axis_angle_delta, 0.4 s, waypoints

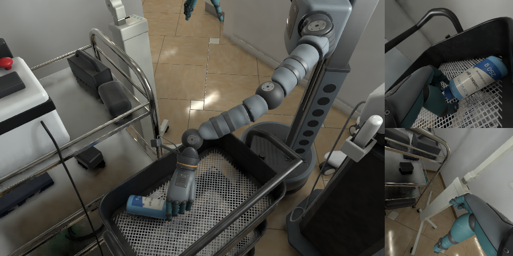R 434 81 1053, 0 0 -100, 100 0 0, 96, tips 15 -12 123, 21 106 124, 4 106 125, -13 107 122, -28 104 102. L 474 670 761, 12 23 -97, -7 -97 -24, 31, tips 15 -15 124, 15 -79 125, 6 -43 74, -10 -40 66, -22 -38 60. Camera 373 1037 1580, 7 -64 -76, -99 -11 0

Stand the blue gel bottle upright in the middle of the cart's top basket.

right position: 0.0 0.0 0.0; rotation: 0.85 -0.49 -0.21 0.1
left position: -0.1 0.0 0.1; gripper: 2.3; thumb: 0.0 -0.6 0.0; index: 0.0 0.4 0.0; middle: 0.0 0.0 0.0; ring: 0.0 0.0 0.0; little: 0.0 0.0 0.0
